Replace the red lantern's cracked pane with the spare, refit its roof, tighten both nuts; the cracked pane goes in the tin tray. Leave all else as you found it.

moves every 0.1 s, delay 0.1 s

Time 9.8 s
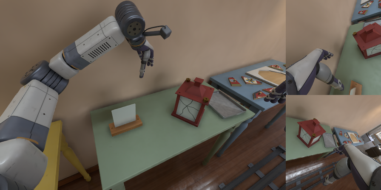C538 R594560309500600500536500593096t515488623i521606624m504606625r487607622l472604602e639545232 L505560374500600500464500407096t515512623i521394624m504394625r487393622l472396602e424551335

hold
R500497500 L500497500
R500491500e500491500 L500490500e500491500
R500482500e500482500 L500481500e500482500
R500474500e500475501 L500474500e500475500
R500472499e500474501 L500472499e501474500
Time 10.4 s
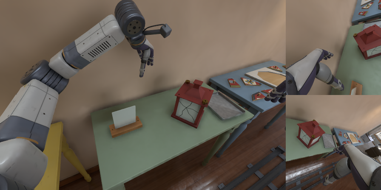C538 R594559309500600500536500593096t515488623i521606624m504606625r487607622l472604602e639546232 L505559374500600500464500407096t515512623i521394624m504394625r487393622l472396602e425552335

R500473500e500474501 L500473500e501474500
R500477500e500476500 L500477500e500476500
R500483500e501479498 L500484500e498480499
L500492500
R500498500
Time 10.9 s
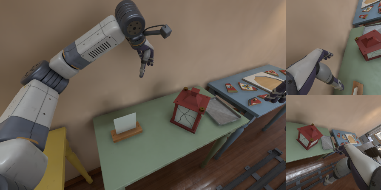C538 R594560309500600500536500593096t515488623i521606624m504606625r487607622l472604602e639546233 L505560374500600500464500407096t515512623i521394624m504394625r487393622l472396602e425552335

hold
hold
hold
hold
B501499501
B503497504
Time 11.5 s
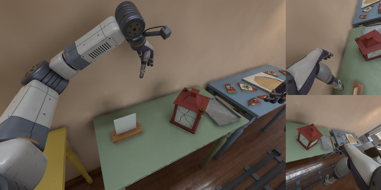C538 R594560309500600500536500593096t515488623i521606624m504606625r487607622l472604602e639545232 L505560374500600500464500407096t515512623i521394624m504394625r487393622l472396602e424551335

B506494508
B510491512
B513487516
B516483520
B520479525
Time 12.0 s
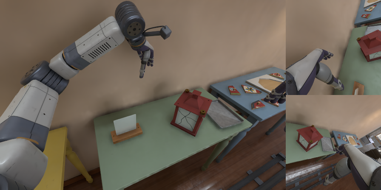C538 R594560309500600500536500593096t515488623i521606624m504606625r487607622l472604602e640545232 L505560374500600500464500407096t515512623i521394624m504394625r487393622l472396602e425551335

B523476528
B525472532
B527468535
B529464538
B530461541
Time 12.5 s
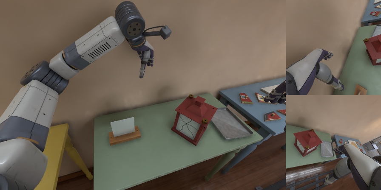C538 R594560309500600500536500593096t515488623i521606624m504606625r487607622l472604602e640545233 L505560374500600500464500407096t515512623i521394624m504394625r487393622l472396602e425551335

B531456544
B532452546
B533448548
B533443551
B532439553
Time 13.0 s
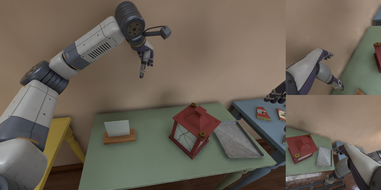C538 R594560309500600500536500593096t515488623i521606624m504606625r487607622l472604602e640545233 L505560374500600500464500407096t515512623i521394624m504394625r487393622l472396602e425551335

B530437554
B529433556
B526431556
B524429557
B521427557
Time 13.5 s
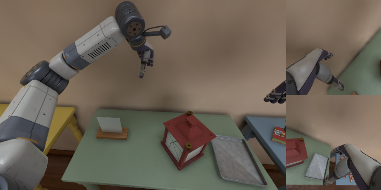C538 R594560309500600500536500593096t515488623i521606624m504606625r487607622l472604602e639545232 L505560374500600500464500407096t515512623i521394624m504394625r487393622l472396602e425551335

B517427557
B514428555
B511429555
B508430554
B505432553
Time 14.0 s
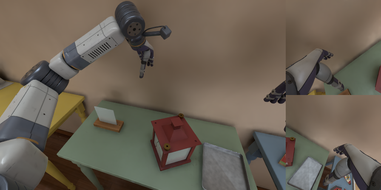C538 R594560309500600500536500593096t515488623i521606624m504606625r487607622l472604602e639545233 L505560374500600500464500407096t515512623i521394624m504394625r487393622l472396602e424551335

B501435551
B499438549
B497441547
B495445544
B494449541
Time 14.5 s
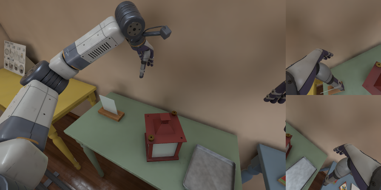C538 R594560309500600500536500593096t515488623i521606624m504606625r487607622l472604602e639545233 L505560374500600500464500407096t515512623i521394624m504394625r487393622l472396602e424551335

B493453539
B492458536
B492463532
B492467529
B492472525
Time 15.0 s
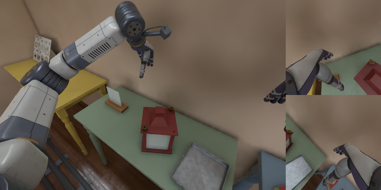C538 R594560309500600500536500593096t515488623i521606624m504606625r487607622l472604602e639545233 L505560374500600500464500407096t515512623i521394624m504394625r487393622l472396602e424551335

B493477522
B494481518
B495486513
B497491508
B499495504
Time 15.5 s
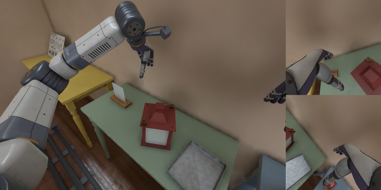C538 R594560309500600500536500593096t515488623i521606624m504606625r487607622l472604602e639545233 L505560374500600500464500407096t515512623i521394624m504394625r487393622l472396602e424551335

hold
hold
hold
hold
hold
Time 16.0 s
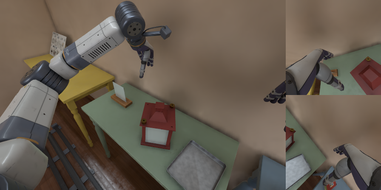C538 R594560309500600500536500593096t515488623i521606624m504606625r487607622l472604602e639545232 L505560374500600500464500407096t515512623i521394624m504394625r487393622l472396602e425551335

hold
hold
Li501500500r500508501l500501501
Li502500500m501500500r500538496l502520507
Lm502500500r502563471l505552499
Li502500500r502555450l507563472
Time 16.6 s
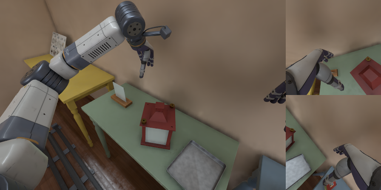C538 R594560309500600500536500593096t515488623i521606624m504606625r487607622l472604602e639545232 L505560374500600500464500407096t515512623i522395624m504394625r487417621l473407607e425551335

Lr502529451l505543453
Lr501506474l502516460
Ll500500483
Lr501500498l501500497
Lr500500498l501500498
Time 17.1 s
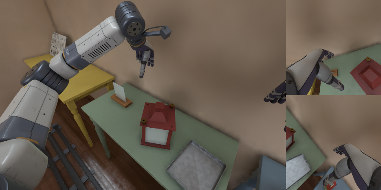C538 R594560309500600500536500593096t515488623i521606624m504606625r487607622l472604602e639545232 L505560374500600500464500407096t515512623i524395624m506394625r490460569l479462563e425551335

Ri501500500r500492501l500499501
Ri502500500m501500500r500462496l502480507 Lr500500498
Rm502500500r502437471l505448499 Lr500500498l500500498
Ri502500500m502500500r502445450l507437472
Rr502471450l505457452
Rr501494471
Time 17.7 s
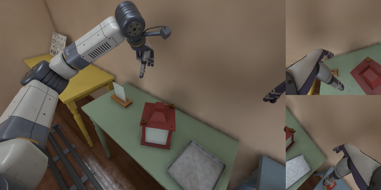C538 R594560309500600500536500593096t515488623i523605624m506606625r489541585l478544591e639545232 L505560374500600500464500407096t515512623i524395624m506394625r490460566l479461560e425551335

Rl500500480
Rr501501497
Rt500511501i500485501m500488500l501500498 L500502499500503500500t500489501i500515501m500512500
Rt500512501 L500504496500507500500t500488501
Rt500513501i500487500m500488500 L499507493500512500500t500487501i500513500m500512500
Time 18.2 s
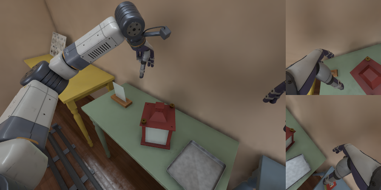C538 R594560309500600500536500593091t515493624i524597626m506600625r490540566l479539560e639545232 L505561373500600500462500408091t515507624i524403626m506400625r490460566l479461560e424551335

Rt500512500i500490500m500488500 L498509490500517500500t500488500i500510500m500512500
Rt500513500i500488500m500488500 L499511489500519500500t500487500i500512500m500512500
Rt500512500i500488500m500488500 L499511489500520500500t500488500i500512500m500512500
Rt500511500i500489500m500488500 L499511488500520500500t500489500i500511500m500512500
Rt500511500i500495500m500489500 L499511489500520500500t500489500i500505500m500511500
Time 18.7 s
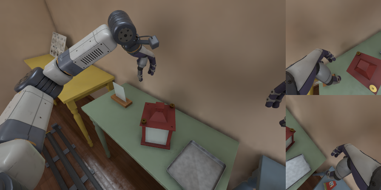C538 R594560309500600500536500593053t515512624i524578625m506582625r491541566l479539560e639545232 L505566368500600500437500423053t515488624i524422625m506418625r490460566l479461560e419556333

Rt500508500i500495500m500495500 L499512489500520500500t500492500i500505500m500505500
Rt500502500m500496500 L499511489500520500500t500498500m500504500
Ri500498500m500499500 L499511489500519500500i500502500m500501500
Rt501508499i499495499m500494499r500500498l500500499 L499511489499520500500t500492499i499505499m500506499r500499498l500499499
Rt500501500i500499500m500499500r499500500 L499511489499520500500t500499500i500501500m500501500r500499500l500499500
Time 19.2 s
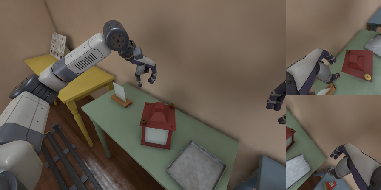C538 R594560309500600500536500593038t515519624i524572625m506573625r491541566l479539560e639545232 L504571363499600501414500449038t515481624i524428625m506427625r490460566l479461560e414560330

Rt500509498i500496499m500495498r500500499l500500499 L499511489500520499500t501491498i500504499m500505498r500499499l500499499
R496503505500502500500t499497500i500503500m500502500r500500501l500500501 L499512488500519500500t500503500i500498500m500498500r500500501l500500501
R488507513500505500500i500502500 L499511488500519500500i500498500e495504497
R478513523500508500500 L499511489499520500500
R470518532500512500500 L498511491499520500500
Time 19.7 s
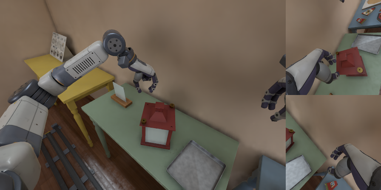C538 R591561313500600500540500592034t515522624i523572625m506572625r490540566l479539560e638545236 L504577357500600501402500480034t515478624i523429625m506428625r490460566l478461560e412564329

R465522537500514500500 L498512490499520500500
R463522539500515500500e473493554 L499512489500520500500
R463522539500514500500e468484550 L499512488500520500500
R464521538500514500500e466480545 L499511488500520500500
R464522538501515500500e462484544 L499511489500519500500
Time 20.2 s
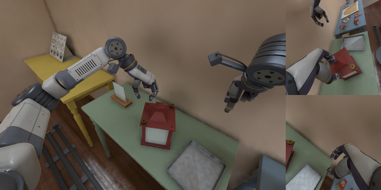C538 R573572331500600499560501580036t514521624i523572625m506572625r490541566l479539560e627542261 L503582351500600500401500515036t515479624i523428625m506428625r490460566l478461560e412568329

R464522538501515500500e458485542 L499511490500519500500
R464523538500515499500e453491542 L499512490500520500500
R464521538500514499500e451500540 L499512490500520500500
R464522538500514500500e450509537 L499512490499519500500
R464523538501514500500e447512534 L500513489499520500500
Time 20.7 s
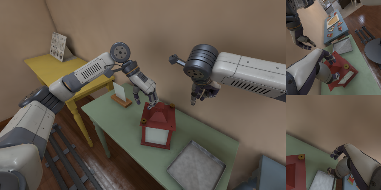C538 R556583349500600499578500563036t514521624i523572625m506572625r490541566l479539560e605537282 L503588346500600501412500547036t515479624i523428625m506428625r490460566l478461560e415571329

R465525537501514500500e445515530 L499513490500520500500
R467529535501514500500e442518527 L499514491500520500500
R474531528501512500500e453523519 L499513492500520500500
R485532516501508500500e470524512 L500514493500520500500
R495525506500505500500e488519504 L501516495500516500500
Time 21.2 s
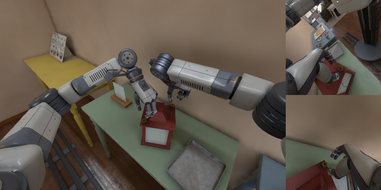C538 R540597366500600500590500543036t515521624i523572625m506572625r490541566l479539560e578545296 L503595342500600500433500574036t515479624i523428625m506428625r490460566l478461560e420575330

R500514501 L501520497500510501500
Rl500500499 L500517499500505501500
L499509500500502500500
hold
hold
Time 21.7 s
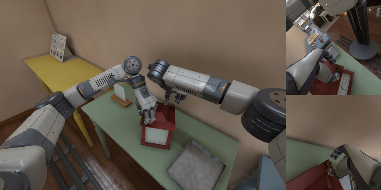C538 R539602366500600500591500540036t514521624i523572625m506572625r490541566l479539559e575550297 L503602341500600500444500583036t515479624i523428625m506428625r490460566l478461560e423578331

hold
R501505500 L500506500
R501511499501499500500 L500511499
R500515499 L500515499
R500513500 L501514500
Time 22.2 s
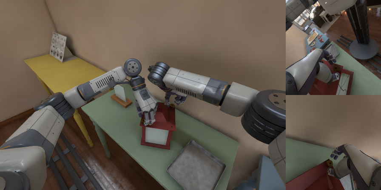C538 R539605366500600500591500541036t514521624i523572625m506572625r490541566l479539559e575551297 L503605341500600500444500583036t515479624i523428625m506428625r490460566l478461560e422579330

R500508500 L501509500
R500504500
hold
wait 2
Rt501510500i500490500m500490500 Lt500490500i500510500m500510500
R500499500t501511498i500495499m500495499r500500499 L499500501500499500500t501488498i500505499m500505499r500500499l501500499
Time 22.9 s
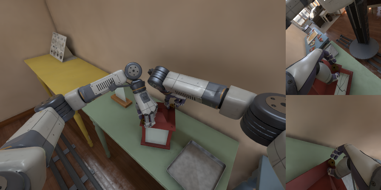C538 R539608366500600501591500541036t514521624i523572625m506572625r490541566l479539559e575553297 L503608340500600500444500583036t515479624i523428625m506428625r490460566l478461560e422580330

R500499500499499500500t500503500i500497500m500497500r499500500 Lt500497500i500503500m500503500r500500499
Rt500501500i500499500m500499500 L500500500500499500500t500499500i500501500m500501500r500500499
R501499501500499500500t502519494i499490498m500490497r500500498l500500499 L501500499500499500500t502482494i499510498m500510497r500500499l500500499
R500500500500497500500t504537484i498481493m499481492r500500497l501500497 L501500499500497500500t504464484i498519493m500519492r500500497l500500497
R501500500500489500500t506544477i497478491m499479490 L500500500500489500500t506457477i497522491m499521490
